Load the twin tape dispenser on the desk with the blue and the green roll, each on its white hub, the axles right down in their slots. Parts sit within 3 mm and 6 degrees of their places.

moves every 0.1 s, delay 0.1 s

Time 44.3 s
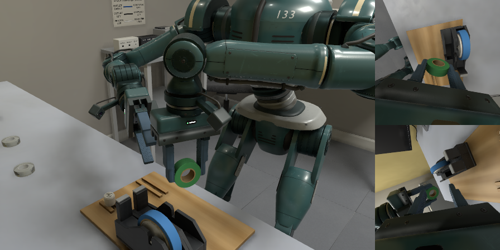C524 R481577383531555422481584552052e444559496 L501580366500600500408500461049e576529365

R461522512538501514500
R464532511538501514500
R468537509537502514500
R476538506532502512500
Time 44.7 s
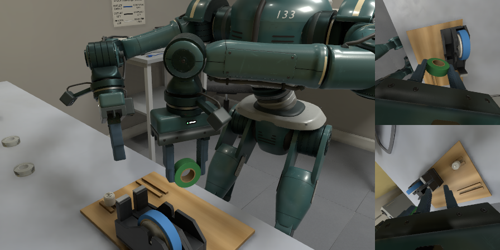C524 R464585387514592463471540587030e444546481 L501580366500600500408500461049e576529365

R484534504525501510500
R491524502515500506500
R497513501507500503500
R499505500
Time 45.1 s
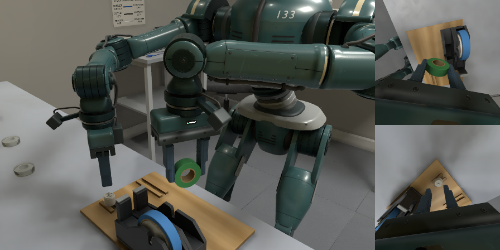C524 R457598389501600498470502595030e451544465 L501580366500600500408500461049e576529365

hold
R500501500
hold
hold
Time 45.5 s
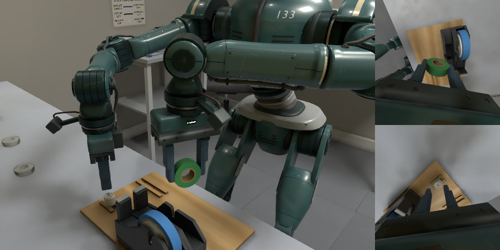C524 R456599390500600500470500595030e451544464 L501580366500600500408500461049e576529365

hold
R500503500500500500484
R501506500
R502512501
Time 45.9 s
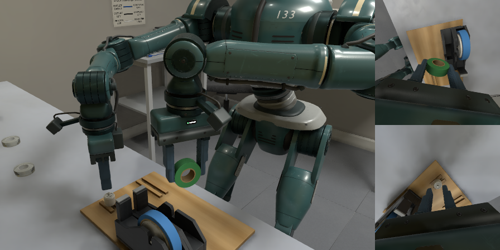C524 R456600390500600500470500595021e451544464 L501580366500600500408500461049e576529365

R502516501
R501516501
R500513500
R500509500
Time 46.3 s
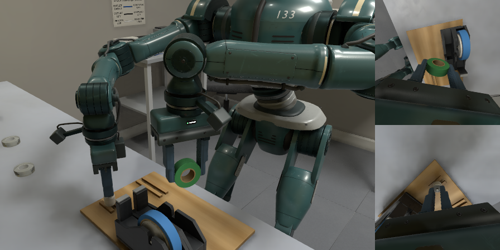C524 R457606390500600500470500595014e452547465 L501580366500600500408500461049e576529365

R500505500
R500503500500500500486
hold
hold
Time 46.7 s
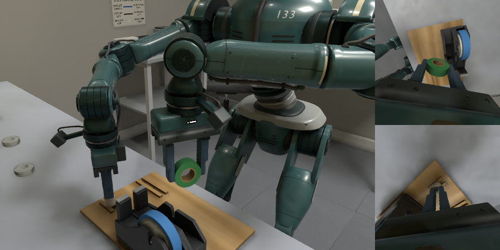C524 R457607390500600500470500595006e452548464 L501580366500600500408500461049e576529365

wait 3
R500498500
R500491500499500500500
R500476501494500498500
R502463501488499495500
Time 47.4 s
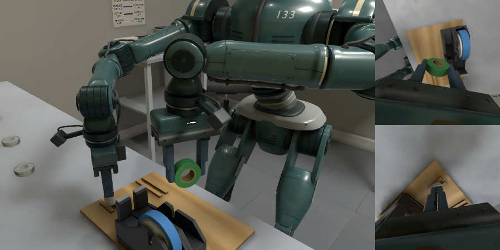C524 R457606390500600499470501595005e452547465 L501580366500600500408501461049e576529365

R507456501478499491500
R514455500470498488500
R523459499465498486500
R532464497463498486500
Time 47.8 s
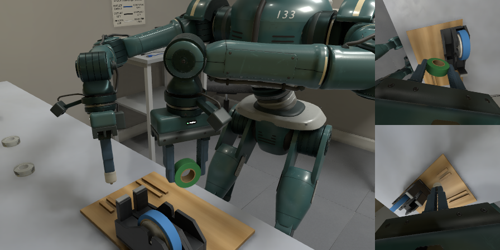C524 R460589390511595471470531590005e444546480 L501580366500600500408500461049e576529365

R538474496463498486500
R541483495463498485500
R541493492462498485500
R541498491463498486500
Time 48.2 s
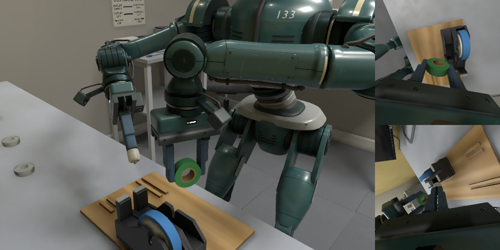C524 R475578388528564428478577560004e442555500 L501580366500600500408500461049e576529365

R534501491469499488500
R526502490476499491500
R523502489480499492500e504507491
R518503487484500493500e493487481
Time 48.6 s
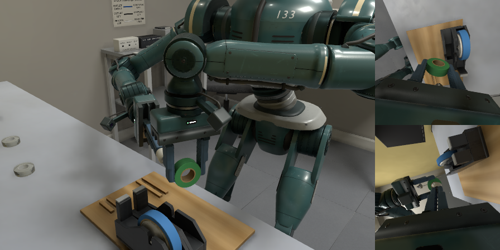C524 R489577384538521410492598520004e448568506 L501580366500600500408500461049e576529365

R513502486487500495500e492483476
R510501489492500497500e497491481
R507500494e501499490
R502500498499500500500e501501497
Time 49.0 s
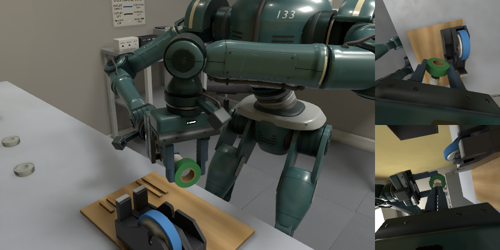C524 R496578379539501408500600501004e447564498 L501580366500600500408500461049e576529365

Re500501499
hold
hold
L500499500
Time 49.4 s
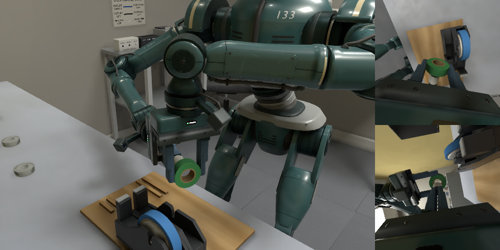C524 R496578379539500408500600500004e447564497 L501580366500600500408501461049e576529365

hold
hold
R500500499
R500500498
R502500496
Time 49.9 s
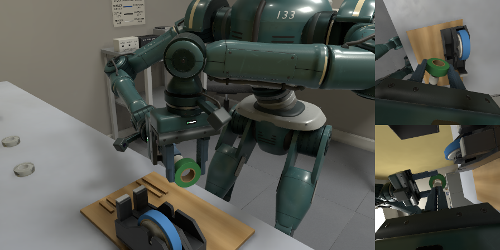C524 R496578379539500408500600500004e447564497 L501580366500600500408500461049e576529365

R503500493
R504500491
R505500489
R505500488
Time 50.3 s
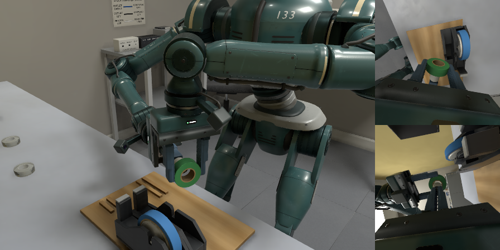C524 R497578376539500408500600500004e448566495 L501580366500600500408500461049e576529365

R504500489
R503500491
R503500494
R502500496
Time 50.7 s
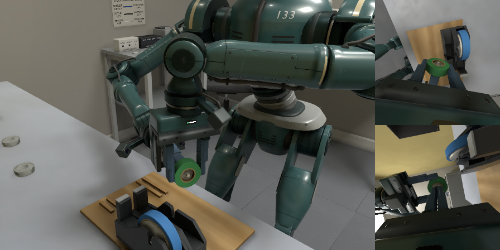C524 R499578371539500408500600500004e450568491 L501580366500600500408500461049e576529365

hold
hold
hold
hold
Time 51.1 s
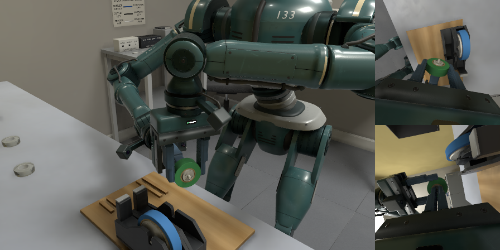C524 R499578370539500408500600500005e450569490 L501580366500600500408500461049e576529365

hold
hold
R500500500500500500515
R500500500500500500511
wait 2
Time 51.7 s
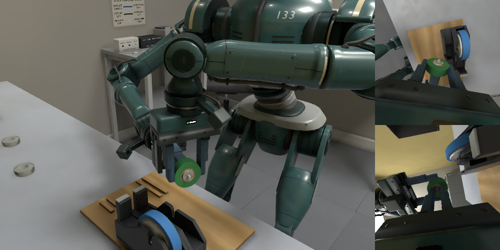C524 R499578370539500408500600500016e450569490 L501580366500600500408500461049e576529365

R499500501
R498500504
R495500512 L500500500500502500500
R491500522 L499500500500505500500
R486500532500500500540 L498500498500512500500
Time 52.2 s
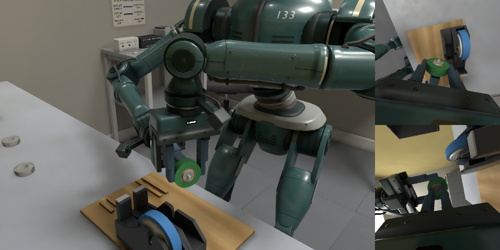C524 R498578373539500408500600500016e449567492 L501580366500600500408500462049e576529365

R483500539500500500540 L496500497499521500500
R484500539500500500539 L494501495499528501500
R485500536 L492502494500532501500
R489500527500499500500 L492505493500533500500
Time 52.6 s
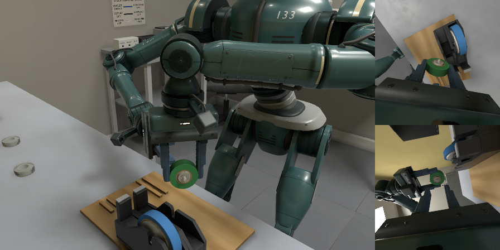C524 R492578388539500408500600500039e444559505 L499580365500600500401500489049e574529366

R494500516 L491508493500533500500
R497500507 L491511493500533500500
L491512493500533500500
L493512494499530500500
